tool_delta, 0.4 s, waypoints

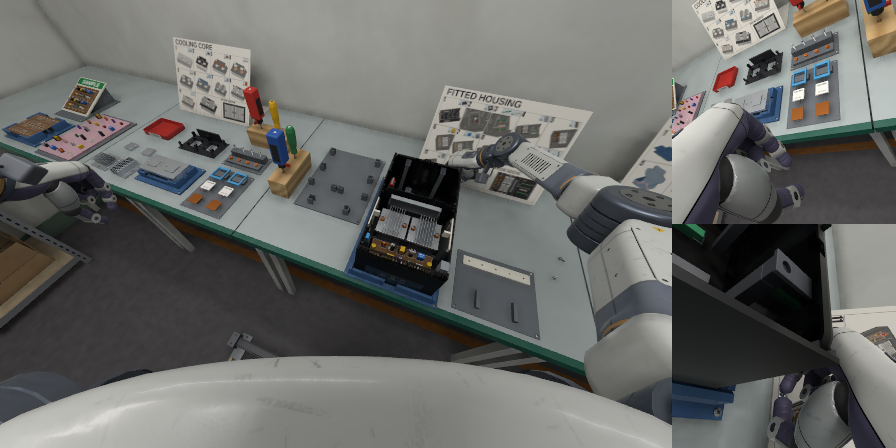R 415 568 605, 18 97 18, -72 0 70, 0, tips 17 35 106, 19 55 108, 6 44 68, -10 41 60, -21 40 54. L -430 333 268, 0 100 0, 9 0 -100, 8, tips 15 -30 124, 16 -64 125, 6 -43 74, -10 -40 66, -22 -39 59. Base. Head 0 54. Camera 612, 0 81 58, 100 0 0

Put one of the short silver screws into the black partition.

R501449434506500522501t501503499i501497499m500500500r500500500l500500500 L500500500500500500501t500500500i500500500m500499499r500500500l500500500 B500500500 E500500
